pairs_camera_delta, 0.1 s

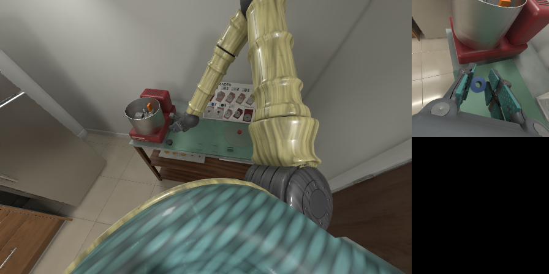R -196 -62 874, -52 11 85, 63 -62 47, 30. Base. Head -39 52. Camera 841, 0 -61 -79

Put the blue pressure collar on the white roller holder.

position x=-27 y=-36 z=-25 rotation rx=+0.1 ry=+0.0 rz=-0.1 grip=-30 | base forward=+0 left=+0 turn_left=+0.0
